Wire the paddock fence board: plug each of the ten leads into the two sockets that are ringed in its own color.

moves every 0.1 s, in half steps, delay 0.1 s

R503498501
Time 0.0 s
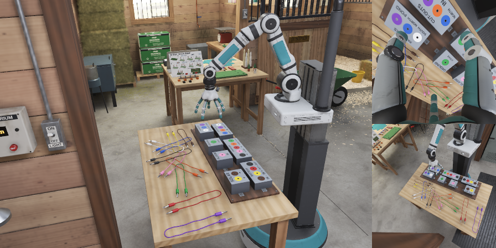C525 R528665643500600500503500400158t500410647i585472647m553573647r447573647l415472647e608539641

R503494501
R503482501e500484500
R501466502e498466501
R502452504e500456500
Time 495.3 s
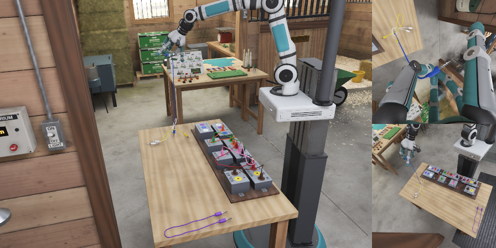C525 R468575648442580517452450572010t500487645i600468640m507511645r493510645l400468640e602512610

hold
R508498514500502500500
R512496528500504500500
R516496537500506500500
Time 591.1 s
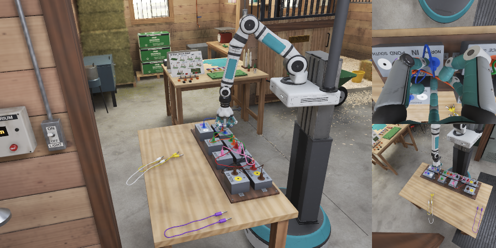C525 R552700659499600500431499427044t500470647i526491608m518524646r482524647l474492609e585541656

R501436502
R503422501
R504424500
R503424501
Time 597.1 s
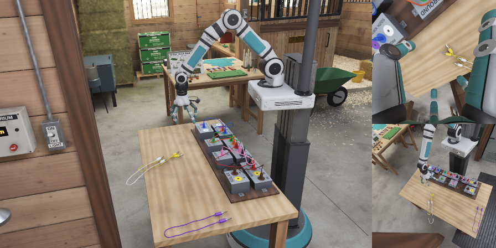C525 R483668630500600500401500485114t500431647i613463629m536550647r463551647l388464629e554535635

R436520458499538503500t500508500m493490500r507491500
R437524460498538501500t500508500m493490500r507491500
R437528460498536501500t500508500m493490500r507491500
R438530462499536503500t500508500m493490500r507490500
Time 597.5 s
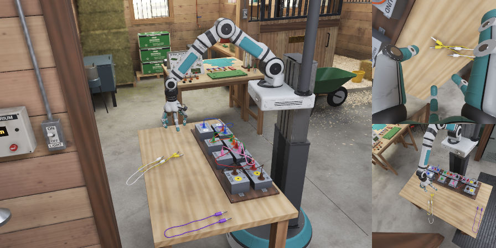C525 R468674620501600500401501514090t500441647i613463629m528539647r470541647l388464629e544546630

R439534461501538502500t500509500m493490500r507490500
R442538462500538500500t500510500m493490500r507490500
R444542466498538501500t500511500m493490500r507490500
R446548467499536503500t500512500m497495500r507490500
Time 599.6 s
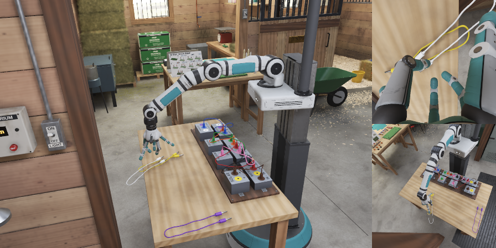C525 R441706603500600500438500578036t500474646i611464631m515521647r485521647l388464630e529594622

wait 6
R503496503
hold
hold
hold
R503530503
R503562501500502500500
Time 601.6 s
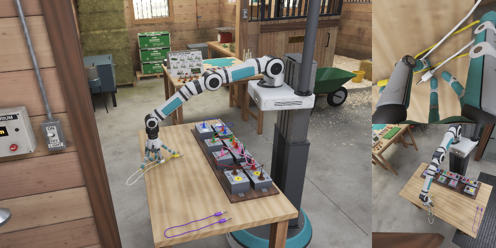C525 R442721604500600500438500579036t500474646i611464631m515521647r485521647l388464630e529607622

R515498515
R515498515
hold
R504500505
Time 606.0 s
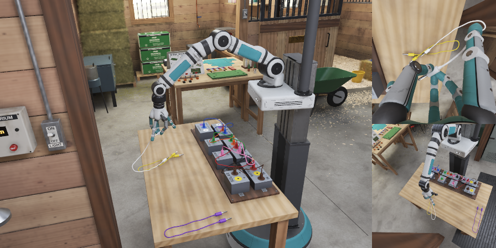C525 R454667595491600497415493552009t500487646i598468641m505510645r494510645l401468641e545548620

R532404462498472512500
R532402462498472512500
R531400465499474513500
R528400468497476514500
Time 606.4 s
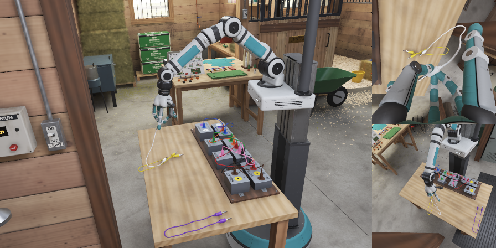C525 R460648587484599495407487535009t500487646i598468641m505510645r494510645l401468641e555537620

R527400471497476514500
R524398474498476516500
R522396475497476519500
R520396480498476520500
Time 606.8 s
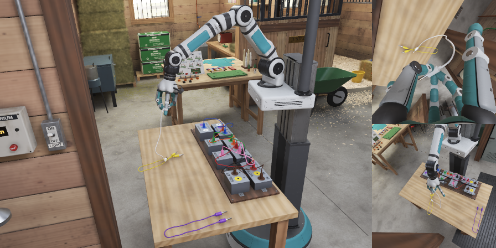C525 R465624579472595489405474515009t500487646i598468641m505510645r494510645l401468641e572523622

R517394484498478520500
R516394487498480520500
R513392490499480522500
R510392493500482524500
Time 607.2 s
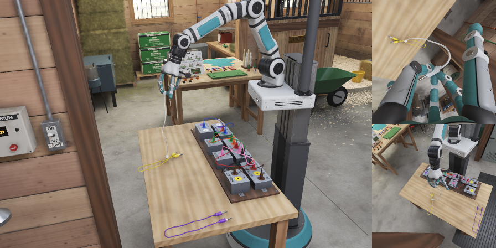C525 R468603575461590483408461502009t500487646i598468641m505510645r494510645l401468641e582517626

R509394496500482524500
R508400499499484522500
R504416500500488520500
R503454501500494511500
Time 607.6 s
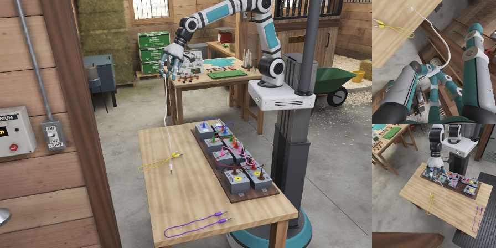C525 R469581574448582476417445490009t500487646i598468641m505510645r494510645l401468641e593513630

R503486501
hold
R502498504
hold
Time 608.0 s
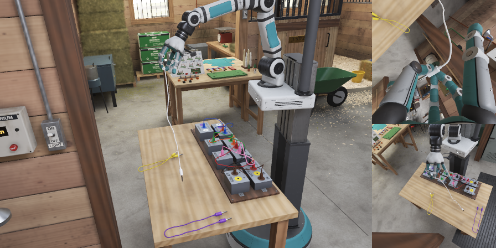C525 R469575573445580475420441488009t500487646i598468641m505510645r494510645l401468641e596512631

hold
hold
R504498505
hold
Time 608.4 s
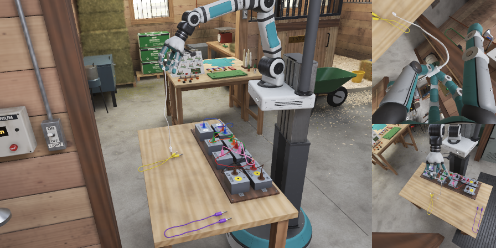C525 R469575574445580475420441488009t500487646i598468641m505510645r494510645l401468641e596512631

hold
hold
hold
hold
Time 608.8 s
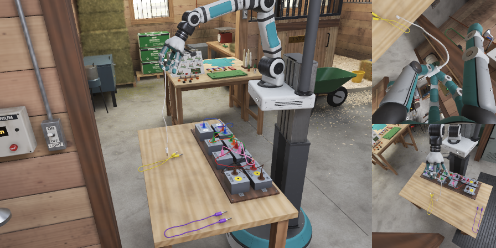C525 R469575574445580475420441488009t500487646i598468641m505510645r494510645l401468641e596512631

hold
hold
hold
hold
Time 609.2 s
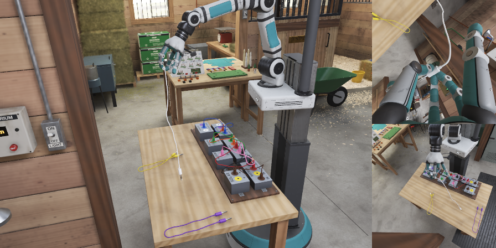C525 R469575574445580475420441488009t500487646i598468641m505510645r494510645l401468641e596512631

hold
hold
hold
hold
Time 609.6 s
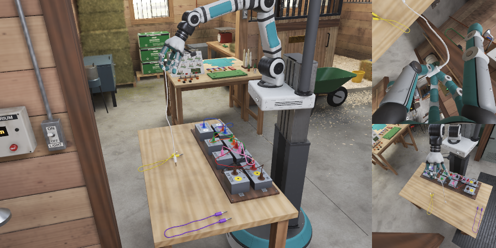C525 R469575574445580475420441488009t500487646i598468641m505510645r494510645l401468641e596512631

hold
R502502506
R504528524505500496500
R505558546509500490500
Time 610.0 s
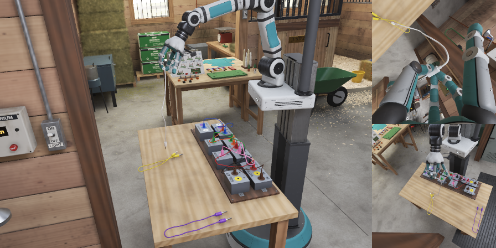C525 R469575574445580475420441488009t500487646i598468641m505510645r494510645l401468641e596512631

R502578554510500487500
R498586551511500486500
R494586551511500484500
R492582556511502484500
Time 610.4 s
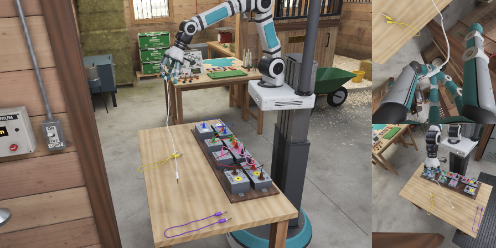C525 R469594585454587482414451483009t500487646i598468641m505510645r494510645l401468641e589514631

R488572568510504487500
R489560579509506490500
R486548589507508491500
R484540594506508493500
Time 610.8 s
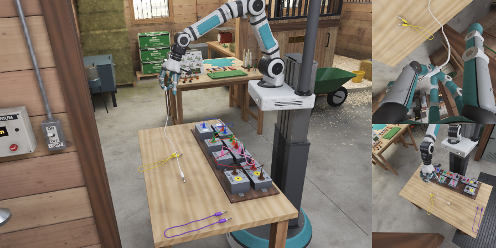C525 R466608598461592489410460483009t500487646i598468641m505510645r494510645l401468641e583516631

R481540593506508493500
R484544590505508491500
R485552585505508491500
R484556583505506491500
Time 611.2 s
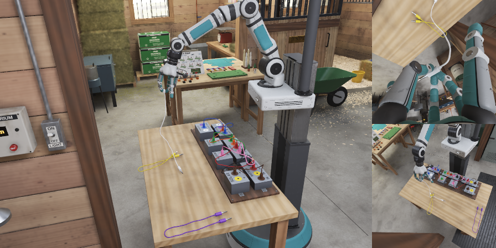C525 R462618618467594494407467487009t500487646i598468641m505510645r494510645l401468641e576519635

R485562581504504489500
R487568575504504489500
R487572571504504489500
R487574566504504489500
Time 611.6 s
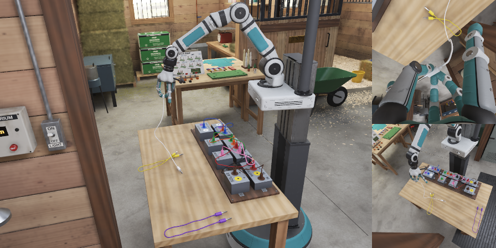C525 R459632635475597498404475489009t500487646i598468641m505510645r494510645l401468641e565525639

R489580561502502490500
R491584559502500490500
R491586554502500490500
R493586549500500491500
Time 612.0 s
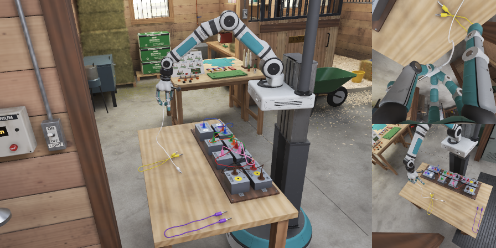C525 R456650649483599501402483490009t500487646i598468641m505510645r494510645l401468641e553535644

R493590544500498491500
R493592540500496491500
R494594537500496491500
R495594533499496494500
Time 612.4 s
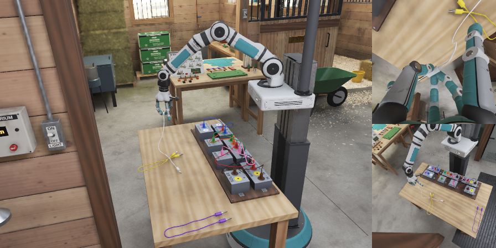C525 R454673660492600501401492488009t500487646i598468641m505510645r494510645l401468641e540553650

R497596528499496494500
R497598523499494494500
R497598519500494496500
R498598516501494497500
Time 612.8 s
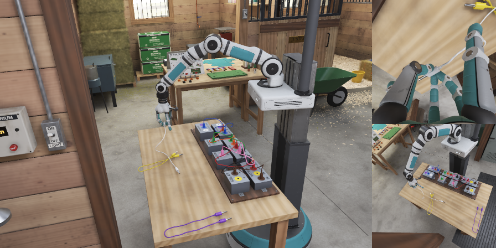C525 R453695665497600500401497484009t500487646i598468641m505510645r494510645l401468641e532571654

R501590513501494497500
R501578508499494498500
R502558504
R501540502
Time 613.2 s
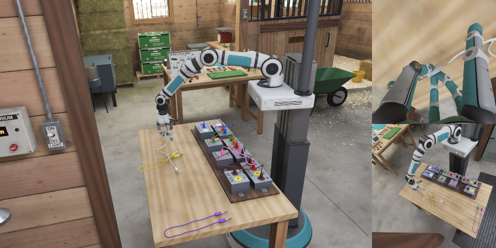C525 R452713667500600500402500480009t500487646i598468641m505510645r494510645l401468641e529584655

R500524500500500500500
R503516501
hold
R503500501
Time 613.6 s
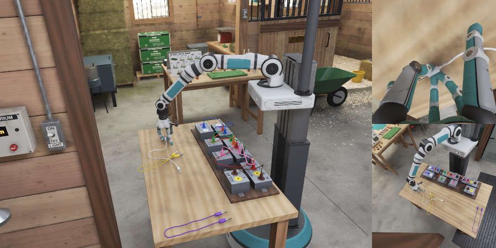C525 R452720668500600499402500480009t500487646i598468641m505510645r494510645l401468641e529591655

hold
hold
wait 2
R501498497
R500498496
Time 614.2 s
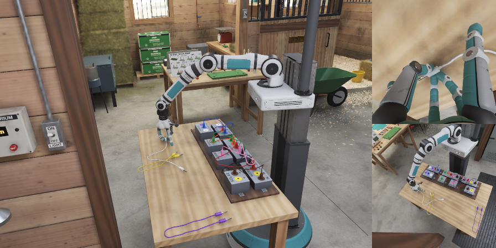C525 R452720668500600500402500480009t500487646i598468641m505510645r494510645l401468641e529591655

hold
hold
hold
Rt500518489i501500499m491487491r509487491
Rt500499500i501500500m500499500r500499500
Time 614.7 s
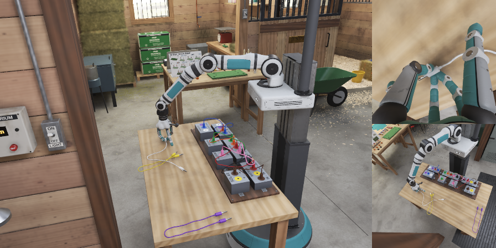C525 R452720667500600500402500480009t500487646i598468641m505510645r493510646l401468641e529591655

Rm500501500r500501500
hold
Rt500501499m500501499r500501499
Rt500500499i499500501m501500499
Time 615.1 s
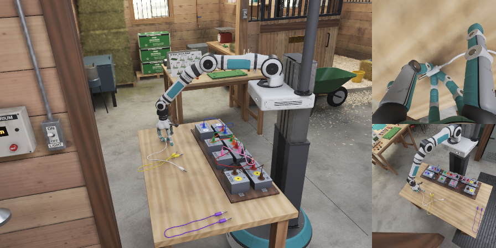C525 R452720667500600500402500480014t500484647i598468641m506512646r492512646l401468641e529591655

Rt500496499i500500501m503504499r498503499l499500499
Rt500491499i507497495m507508500r495506500l493498495
Rt500488500m509510501r493509501l492498494
Ri511496491m508509501r492509501l492497493
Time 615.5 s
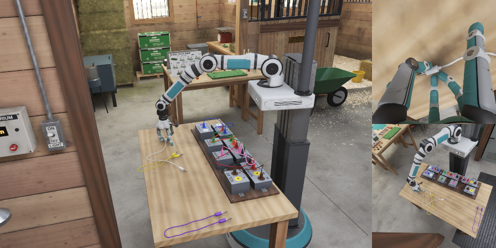C525 R452720667500600500402500480028t500476646i603467638m512518645r488517646l396466637e529591655

Rl495498496
Ri507498494m503503501l496498496
Ri504499497r499502500
Ri504499496l496499497
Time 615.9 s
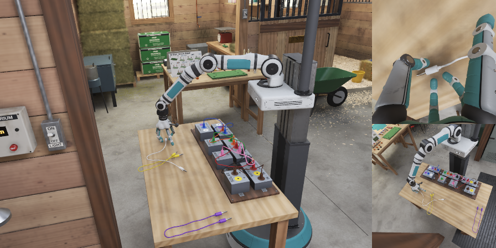C525 R452720667500600500402500480042t500471646i609464632m517524646r483523646l394465635e529591655

R501494502
R503486501
R503464501l496499497
R503436501l496499496
